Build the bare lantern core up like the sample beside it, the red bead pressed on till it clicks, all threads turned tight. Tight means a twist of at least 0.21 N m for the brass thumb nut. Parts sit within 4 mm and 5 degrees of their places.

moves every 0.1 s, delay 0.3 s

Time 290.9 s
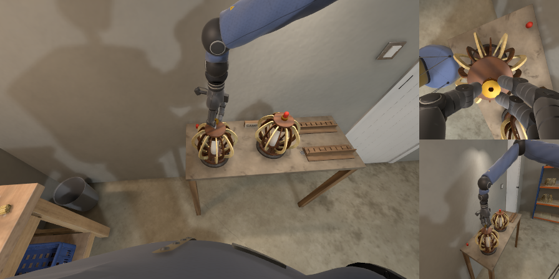C553 R506638388501600501536499593022t500478676i515523678m485521678e592493355 E508553

hold
hold
hold
R499499500
R499500500
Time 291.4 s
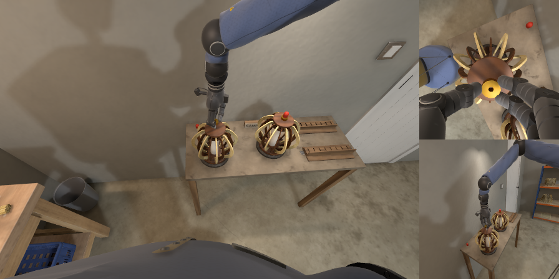C553 R506638388501600501536499593022t500478676i515523678m485521678e592493355 E508553

R499501499
R499502499
R500502499
R500502498
R500502498
R499503499
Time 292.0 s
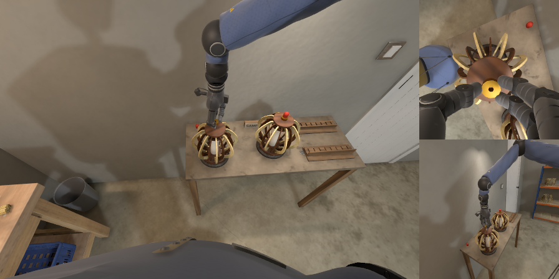C553 R506639388501600501536499593022t500478676i515523678m485521678e592494356 E508553

R498504499
R498504499
R499504499
R499504499
R499504499
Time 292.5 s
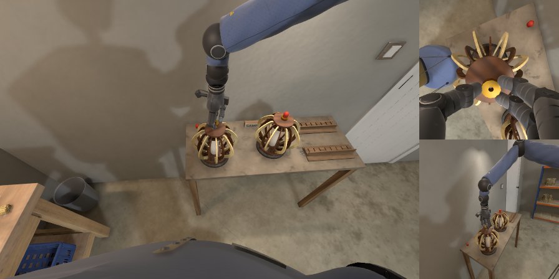C553 R507641388501600501536499593022t500478676i515523678m485521678e592495356 E508553

R499503499t500506499m500494498
R499503499
R499504499
R499503499
hold
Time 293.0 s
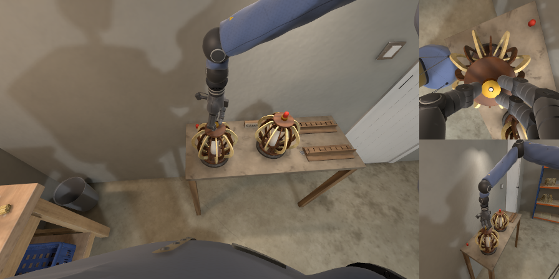C553 R507644388501600501536499593022t500477676i515523678m485521678e592497357 E508553

hold
R498500499500521499500
R498500499500542499500
R498500500500552500500e508519504
R498500500501552500500
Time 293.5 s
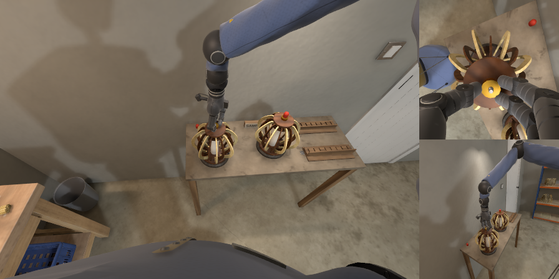C553 R507645388501600501536499593022t500477677i515523678m485520677e592498358 E508553

R498500500501552500500
R498500500500553500500
R499500500500553500500e508519503
R499500500500553499500
R499500500500552499500
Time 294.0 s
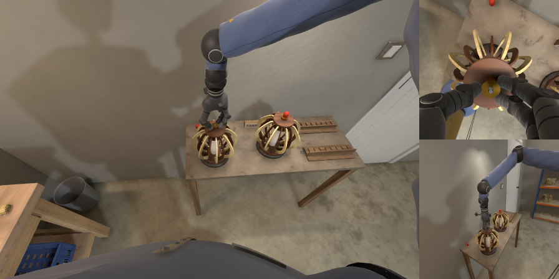C553 R506645388501600500594499535022t500477677i515522678m485520677e595506359 E508553

R499500500500552500500
R500500501501552500500e507519502
R500500500501552499500
R500500500500551499500
R500500500500551500500t500508497i500495499m500496499e506518501
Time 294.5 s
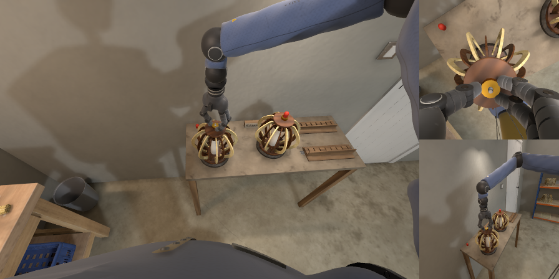C553 R506645389501600499583499444022t500477677i515522677m485520677e600516360 E508553

R501500500500550500500
R501500499500550500500e507515500
R501500499500550500500
R501500498500550500500
R501500498500550499500e506514500
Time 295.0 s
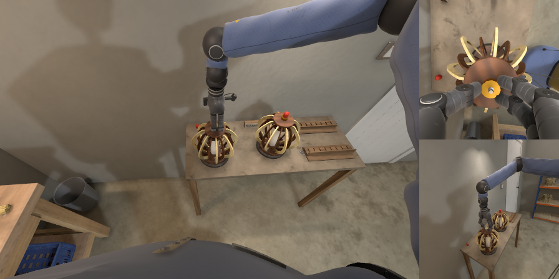C553 R506645389500600499505499400022t500477677i515522678m485521677e604524361 E508553

R500500498500550499500
R500500498500549499500
R500500497500548500500
R500500497501547500500e505511499
R500500497501546500500e500493499
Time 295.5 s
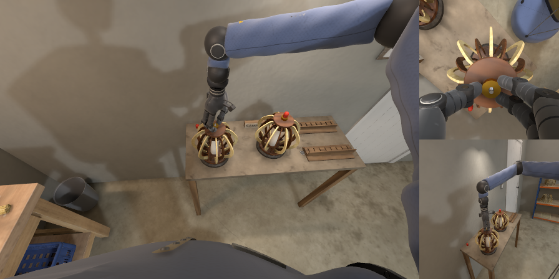C553 R507645389499600500424499435022t500478676i515523678m485521678e606531361 E508553

R499500497500545500500e497490500
R499499498500545500500
R499500498500545500500
R499500498500544500500e501506500
R499500498500544500500e497490500
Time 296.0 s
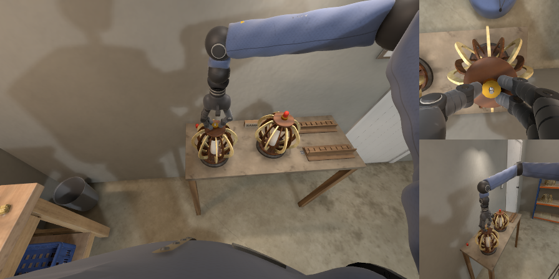C553 R507645389499600501401499513022t500478676i515523678m485521678e607531360 E508553

R498499498500546500500e495493501
R498499498500549500500
R498500498500539500500e499509501
R499500499500520500500
hold
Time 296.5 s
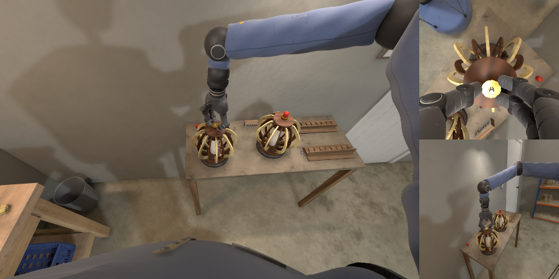C553 R507645388500600501442499581022t500478676i515523678m485521678e607531361 E508553

hold
R498500500499498500500t500505499i500495499m500496499e499496500
R498501500499494500500t500502500i500498500m500499500e496487500
R498500500499480500500t500499500i500501500m500501500e493479500
R498500500500467499500t500498500i500503500m500503500
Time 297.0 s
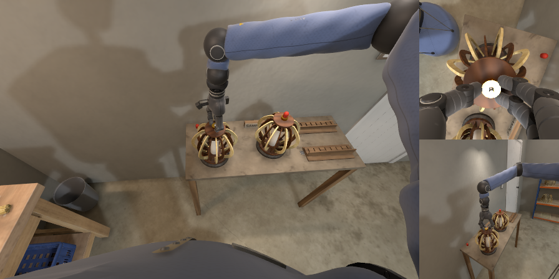C553 R507645388500600501475499597021t500478676i515523678m485521678e607534361 E508553

R498499500500459500500t500497499i500504500m500504500e494488500
R499499500500454500500t500496500i500505500m500505500
R500498500500451500500t500495500m500505500e496487499
R500499500500449500500t500496500i500502500
R499498500500449500500e494485499
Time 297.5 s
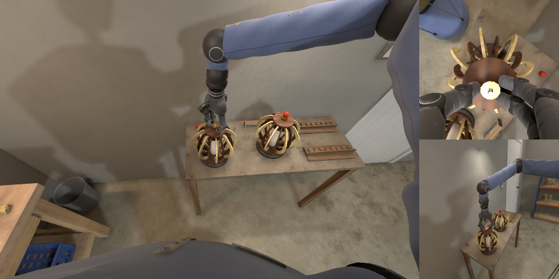C553 R507646388500600500438500579027t500475676i515525678m485523678e604525361 E508553

R499499500500449500500
R498498500500449500500e493485499
R498499499500450500500
R499498500500452500500
R499499499500454500500e497498500
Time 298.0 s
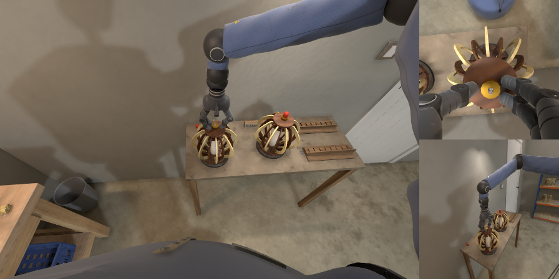C553 R507646389500600500400500499036t500470676i515529678m485528678e602518360 E508553

R499498500500454500500
R498499500500451500500
R498498500500449500500e491486499
R497499499500449500500
R497499499500449500500e490483498
